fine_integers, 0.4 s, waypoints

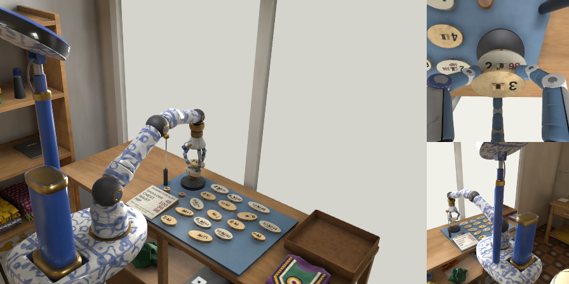R 672 106 986, 1 -1 -100, 49 87 0, 63, tips 0 -39 146, 34 20 146, -35 20 146. Base. Camera -684 -1087 1960, 70 57 -43, 64 -77 4
67190,10607,98627,7885,30285,-98,6337,0,-3898,14636,3433,1999,14647,-3508,1995,14646,0,0,0

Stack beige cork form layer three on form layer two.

66721,10635,98513,7986,30243,-94,4896,0,-3391,14536,2583,1661,14462,-2609,1501,14453,-12,65,1
